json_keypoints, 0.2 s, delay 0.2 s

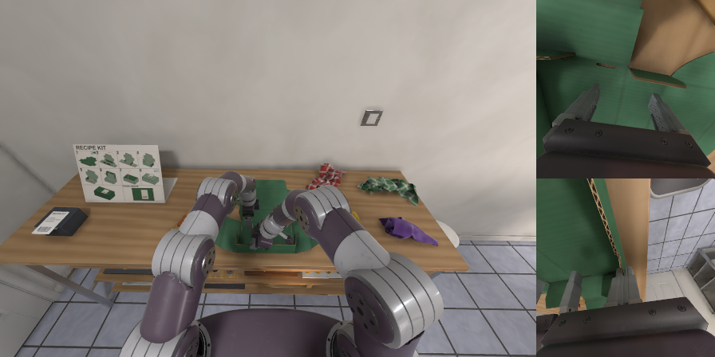R 403 60 919, 1 45 -89, -100 1 0, 3. L 563 88 884, 1 0 -100, 100 0 1, 85. Base. Camera 23 1 1655, 72 0 -69, 0 -100 0
{"right": {"points": [402.4, 6.3, 1026.3, 414.5, 60.1, 919.1, 391.8, 60.4, 919.1]}, "left": {"points": [562.2, 88.1, 1004.4, 615.5, 87.8, 884.6, 510.1, 87.8, 884.1]}, "base": [0.0, 0.0, 0.000]}

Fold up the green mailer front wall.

{"right": {"points": [402.4, 5.0, 1021.5, 412.2, 59.9, 914.7, 391.9, 60.1, 914.9]}, "left": {"points": [583.3, 116.5, 1001.5, 643.7, 115.6, 883.2, 529.7, 116.6, 879.9]}, "base": [0.1, 0.0, 0.000]}
